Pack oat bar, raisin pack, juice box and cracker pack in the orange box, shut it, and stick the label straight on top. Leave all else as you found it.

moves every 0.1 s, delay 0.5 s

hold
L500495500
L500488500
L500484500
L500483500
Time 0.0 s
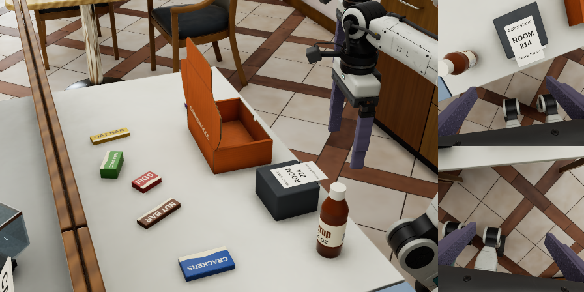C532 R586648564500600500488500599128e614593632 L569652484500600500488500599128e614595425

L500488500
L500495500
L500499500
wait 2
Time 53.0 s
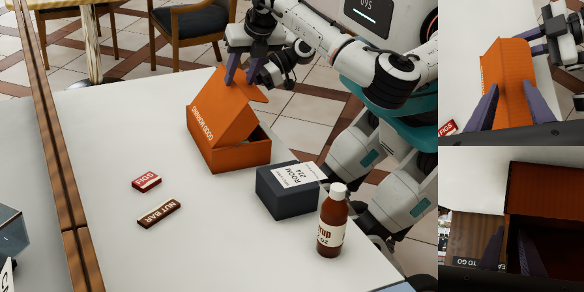C532 R502669574410536474527497404026e524600639 L517648552480590538595509530045e583610478

R521497511506501483500e504482519
R513495519507503484500e506481524
R501492527507506487500e507483531
R486488523504504488500e510486541
R473484513501501487514
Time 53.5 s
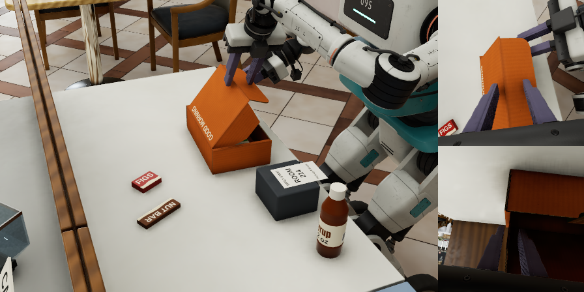C532 R509669577418553477526498404026e525595645 L517648552480590538595508531045e583610478

R463479502498497486500
R459479493495494485500
R464487482494493485500
R473499471494493486500
R483512460494493486500e489510478
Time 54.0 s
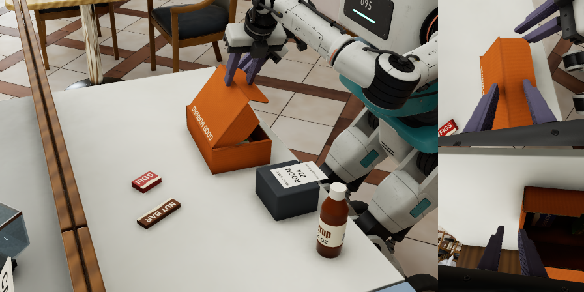C532 R510664587435574487520501402026e530587664 L517648552480590538595509531045e583611478

R490522453493493486500
R493526450494493486500
R494527449494493486500
R495527449494493486500
R496527452494493487500
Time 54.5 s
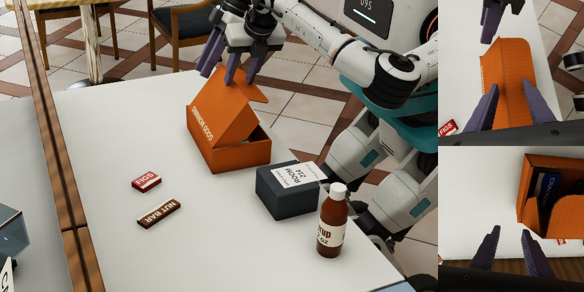C532 R491659575463588471529482406040e530590668 L517648552480590538595509531045e583611478

R501526462495495490500
R506525473497497494500
R508520485499498497500
R506514493
R503507498
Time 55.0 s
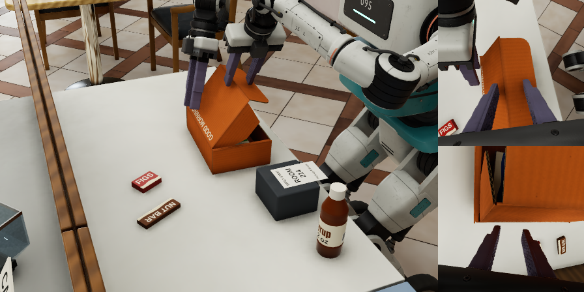C532 R487671551489591459533464413040e523605645 L517648552480590538595509531045e583611478

hold
hold
hold
L499509499499500503500
L498518499497501506500
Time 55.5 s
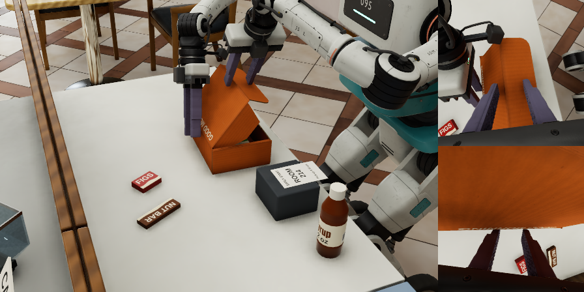C532 R489681541499589455533458416040e523612638 L517648552480590538595509531045e583611478

Re499500500 L499524499496500511500e510508490
L501526500495500515500
L504525501494500517500
L505523501494500518500
L506521501494500518500
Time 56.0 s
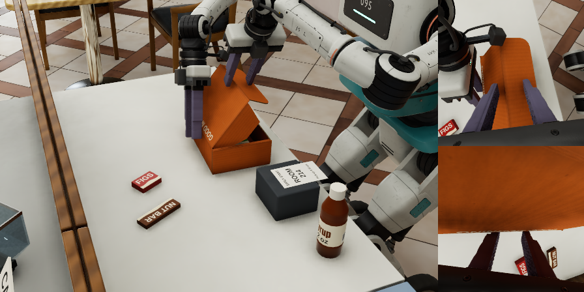C532 R489681541499589455533458416040e523612638 L517651552476590537595513530045e584612477

L506520501494500518500
L505516502494500516500
L504513502496500512500
L502507501498501506500
hold
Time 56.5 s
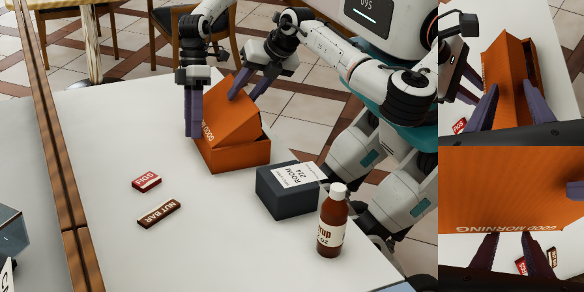C532 R489681541499589455533458416040e523612638 L519662553452583529587541528046e592619470

L500501500500500500500
hold
hold
L500501500501500497505
L501501500502500494500
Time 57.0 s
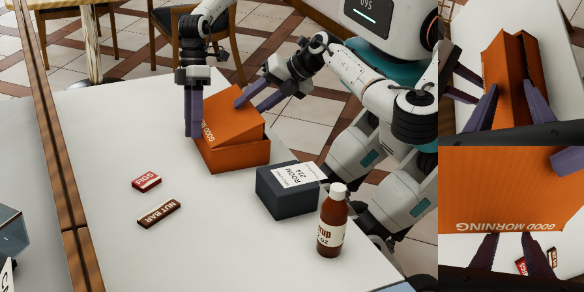C532 R489681541499589455534458416040e523612638 L521668553435572524576560524046e595624468

L502502501503500490500
L504502501504501486500
L504502501505501484500
L505503502505500483500
L505503502505500483500
R500500500 L505503502505500483500
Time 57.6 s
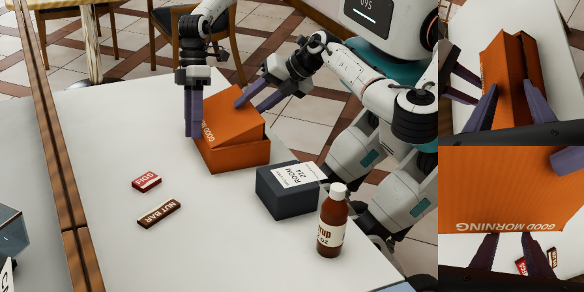C532 R489681541499589455534458416040e523612638 L522668553440576525580555525048e594623469

L505508503505500484500
L505513503505500487500e493501506
L505514502503500492500e497503503
L504513502
L503511501
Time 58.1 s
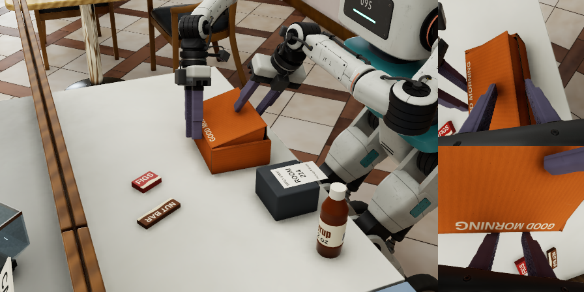C532 R490681541499589455533458415040e523612638 L524669554467588534593524529052e590620471

L502508501
hold
hold
hold
R500495502 L502496499
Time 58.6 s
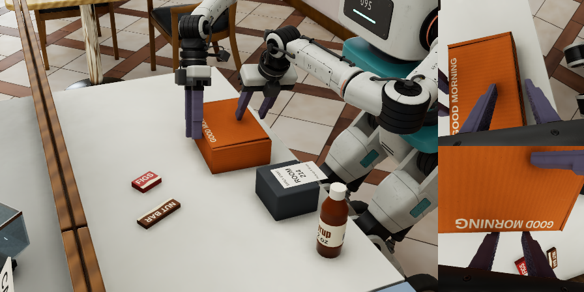C532 R490681541499589455533458415040e523612638 L525675554478590538595511529052e589622473

R500487504 L504489497
R500476507 L504477495
R500469508 L504472493
R500466506 L502481495
R500469503
R500482501
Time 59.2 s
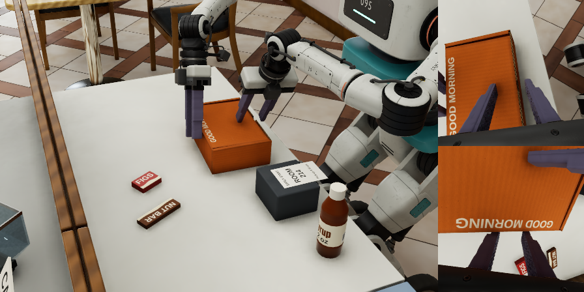C532 R490678541499589455533458415040e523611639 L526673554478590537595511529051e590621472

hold
R501500499
hold
hold
hold
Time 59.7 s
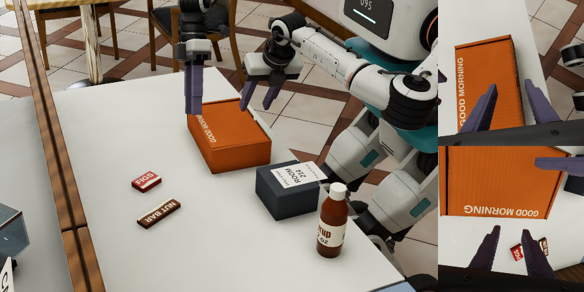C532 R489663544499589455533458416040e523603642 L527665552478590538595511529051e591618471

B496500505
B486500518
B473499536
R502499499 L502499499500500500500 B462498550
R501499499 B456498557
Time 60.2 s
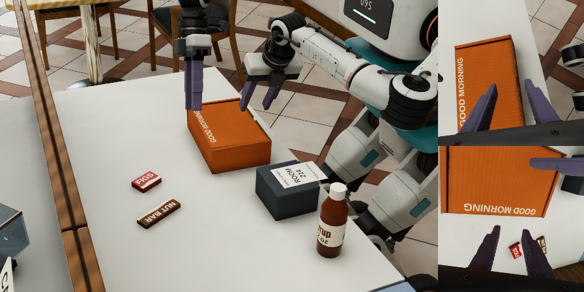C532 R490663544499589455533458415040e523603642 L527665552478590538595511529051e590618471

B458498556
R500500500 B465498546
B477499530
R498501501
hold
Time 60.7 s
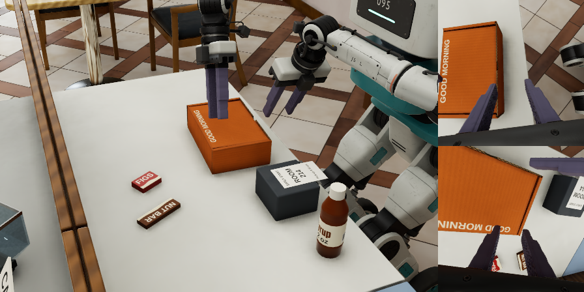C532 R512663530505589456545458421040e532603631 L548665543474590534590510542051e622618472

L498501500
hold
hold
hold
R500500501500500500460 L500500499500500500494
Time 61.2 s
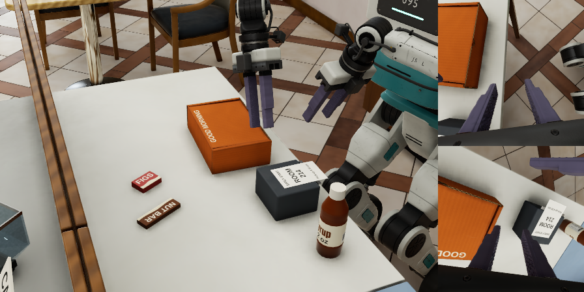C532 R529663523509590456552458426040e538603626 L563665539470590531585511551051e644618476

R498500507 L500501496498500502500
R495500515 L501502492495500504500
R490501527 L501505484492499507500
R487502539 L501506477489499510500
R485502546501501499500 L502507474486499511500
R484502549503502499500 L502507473485498512500
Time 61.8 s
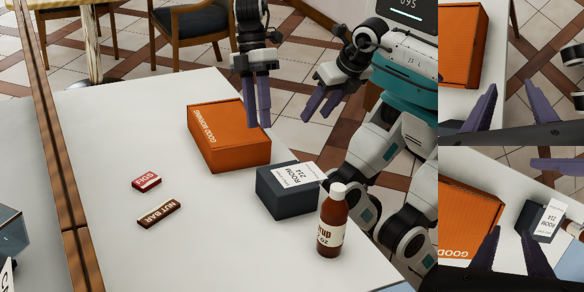C532 R528663524509589456552458426040e538603627 L563665539469590530585512551051e644618476

R484503550505504499500 L501506472486499512500
R484503551506506498500 L502506472486499512500
R483503551507506498500 L502506472485499512500
R483503551508506498500 L502505473485499512500
R484503551508507498500e505496527 L502505473486498512500
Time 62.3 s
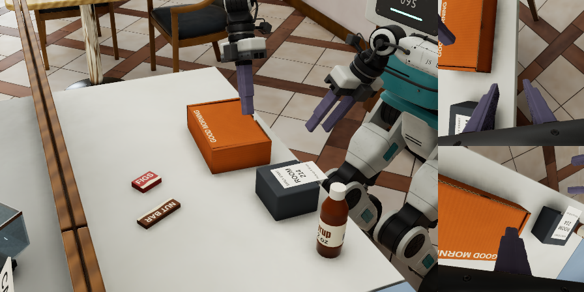C532 R521664545509590457551459424000e535604647 L564669527452587510580538547045e653618472

R484503551508507498500e506496526 L502505473486498512500
R484502549507507498500e506497523 L502504473486499512500
R486503544506506498500 L502503476487499511500
R490502533505504499500 L502502482490499508500
R493501521504503499500 L501501489493499505500
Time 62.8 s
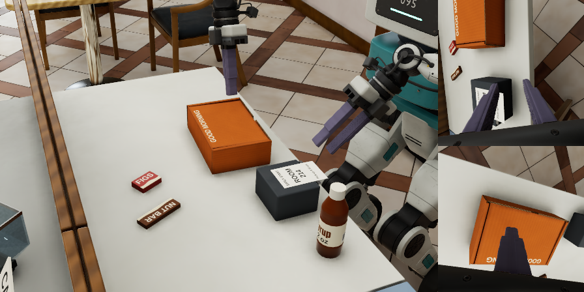C532 R512665576507595469538469413000e537603664 L565672510432571485565569533045e665622470

R496500509
L500500498
hold
hold
R500500500
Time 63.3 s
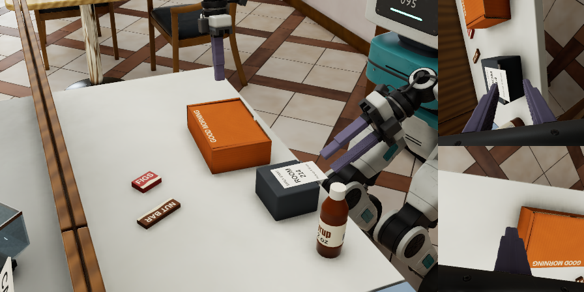C532 R506666595508597477530475408000e540603674 L566673500422556472553583519045e674627470

hold
L498500500
L495500498
L491500496
L486500495
L482500494e489497499
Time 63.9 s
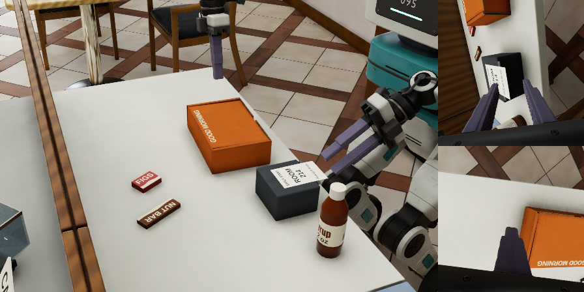C532 R506666595508597477530476408000e540603674 L566673500422556471553583519045e674627470

L482500493
L485501495
L490500497
L495500498500500501500
hold
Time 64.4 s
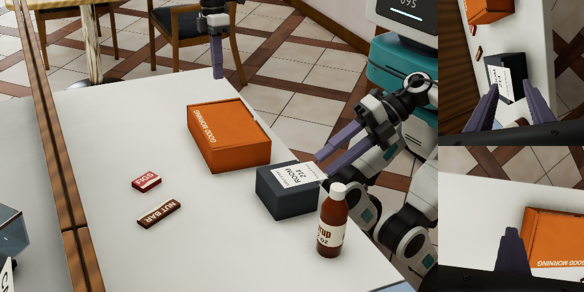C532 R506666595508597477530476408000e540603674 L560673498422556471553583519045e670627470

hold
hold
L500500500500500500460
L500500500500500500460
L500500500500500500460
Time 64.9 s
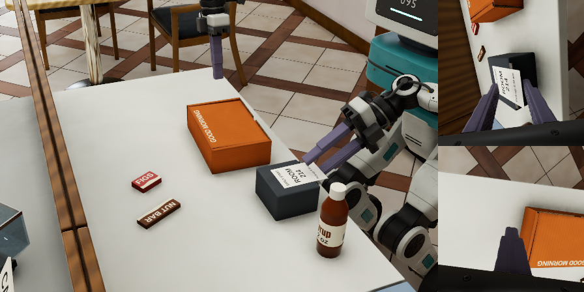C532 R506666595508597477530476408000e540603674 L555674496422556471552583519045e667627470

hold
hold
L499498499500500500468
hold
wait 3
L500501501500500500500
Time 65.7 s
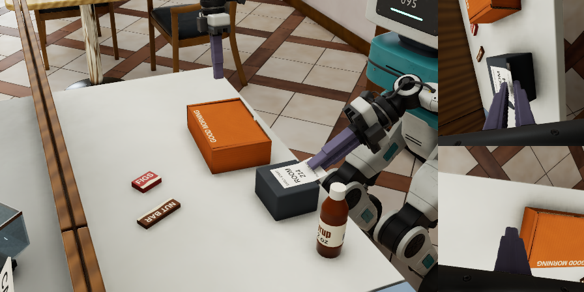C532 R506666595508597477530476408000e540603674 L555673496422556472552583519001e667627470

hold
hold
R499500494 L501497501
R497500487 L502490501
R493499475 L503479501
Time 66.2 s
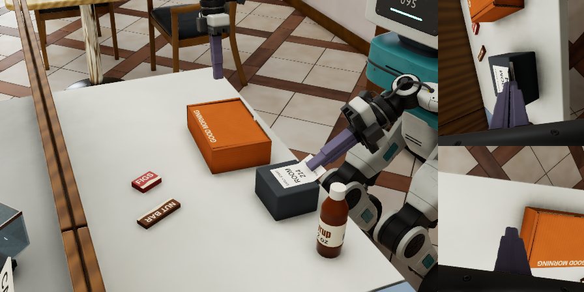C532 R506666595508597477530476408000e540603674 L555673496422556471552583519000e667627470

R490498465 L503472501
R489497459 L500470504
R489497457 L495472509
R489498457 L488479518e475488503
R489498461 L482486524e466493506
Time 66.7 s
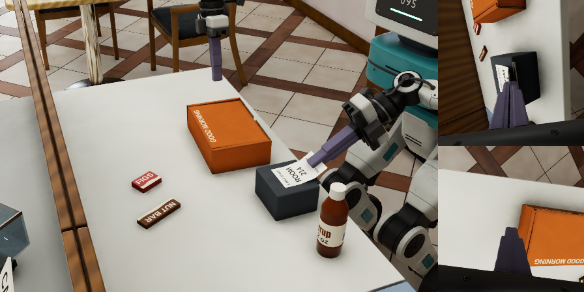C532 R504666589508597477530476408000e538602669 L555669497422556472552583519000e667625470

R491498472 L475494531499501500500e457499511
R495499483 L470499537
R497500492 L467501540500501501500
L466501540
L466501540500501501500
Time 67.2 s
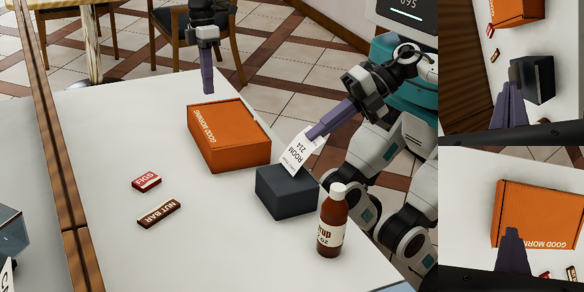C532 R498665566508597477530476408000e535602643 L551656504422556472552583519000e658619471

L467501541
L467502540500501501500e462501532
L467501539500502502500e466499533
L469501538
L472502535499501501500
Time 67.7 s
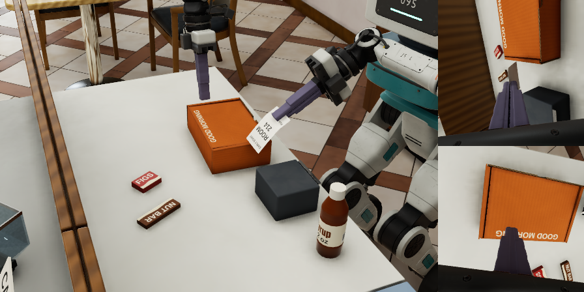C532 R497664561508597477530476408000e536602638 L533656525421555473552583518000e631621483

L479501526
L487500515500501501500
L494500506
L498500502
hold
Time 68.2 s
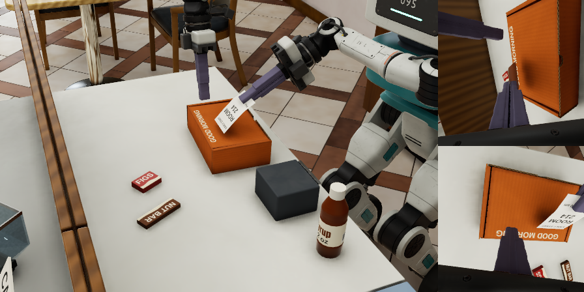C532 R496664562508597477530476408000e536602638 L515657548420554473551584516000e613622503

hold
L500504499
L501507500500501500500
L502511500
L504513501500501500500
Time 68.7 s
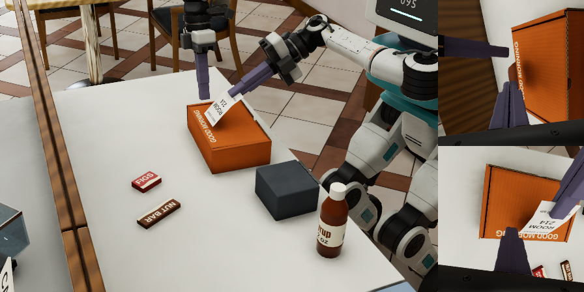C532 R496664562508597477530476408000e536602638 L513657551419553474551585516000e610622507

R502501496 L507514502
R504502491 L509514502
R508503484500501500500 L508515502
R511505478 L506515502
R512506474 L504512501
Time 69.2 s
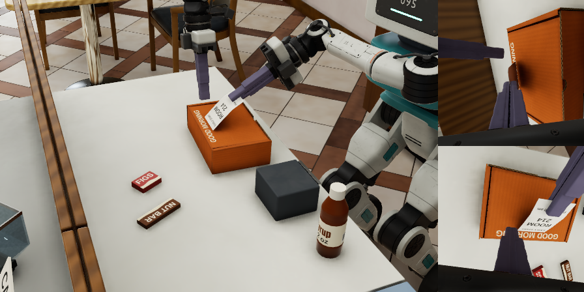C532 R496664562508597477530476408000e536602638 L514661551419553475551585515000e611625506

R511506474 L503509501
R509509479500501501500 L502505501
R506513487
R503514494
R501514498
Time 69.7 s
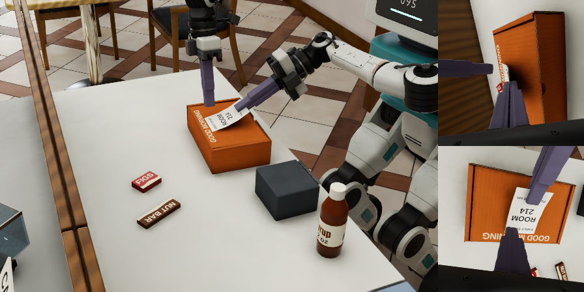C532 R502667551508597477529476407000e537603631 L517669552419553475551585515000e612629506

R500511500
R500507501
hold
R500503500
hold
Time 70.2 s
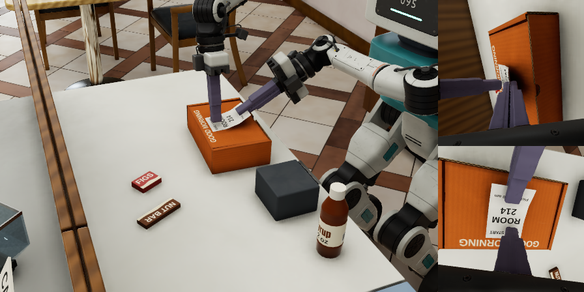C532 R504673545506597477528476407000e538606626 L518670552419553475551585515000e612630506

hold
L500500500500500500510
L500500500500500500509
hold
hold
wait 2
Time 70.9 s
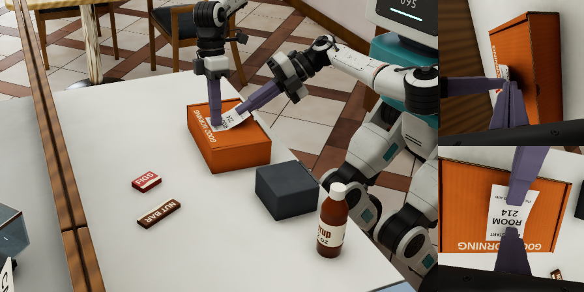C532 R504674546506597477528476407000e538607626 L518670552419553475551585515000e612630506

L502499500
L505497501
L510493503e501493496
L517488504
L522485497501500497531
